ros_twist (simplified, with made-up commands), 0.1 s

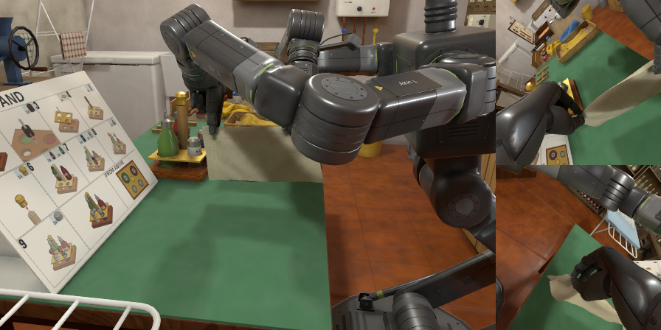R 325 193 159, 0 0 -100, -1 100 0, 0, tips 16 47 121, 22 59 125, 4 56 124, -12 53 122, -28 55 109. L 516 195 160, 0 0 -100, 0 100 0, 0, tips 12 -42 124, 17 -53 126, 6 -45 63, -10 -43 56, -22 -42 51. Base. Camera 321 977 385, 15 -92 -36, -99 -16 0

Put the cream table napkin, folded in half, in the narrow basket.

right_twist: {linear: {x: -0.004, y: 0.001, z: 0.001}, angular: {x: 0.00, y: 0.00, z: 0.00}}
right_gripper: {position: 0.000}
right_thumb: {thumb_x: 0.000, thumb_y: 0.000, thumb_z: 0.000}
right_index: {index_x: 0.000, index_y: 0.000, index_z: 0.000}
right_middle: {middle_x: 0.000, middle_y: 0.000, middle_z: 0.000}
right_ring: {ring_x: 0.000, ring_y: 0.000, ring_z: 0.000}
right_little: {little_x: 0.000, little_y: 0.000, little_z: 0.000}
left_twist: {linear: {x: 0.000, y: 0.000, z: 0.000}, angular: {x: 0.00, y: 0.00, z: 0.00}}
left_gripper: {position: 0.000}
left_thumb: {thumb_x: 0.000, thumb_y: 0.000, thumb_z: 0.000}
left_index: {index_x: 0.000, index_y: 0.000, index_z: 0.000}
left_middle: {middle_x: 0.000, middle_y: 0.000, middle_z: 0.000}
left_ring: {ring_x: 0.000, ring_y: 0.000, ring_z: 0.000}
left_little: {little_x: 0.000, little_y: 0.000, little_z: 0.000}
cmd_vel: {linear: {x: 0.001, y: -0.310}, angular: {z: -0.01}}
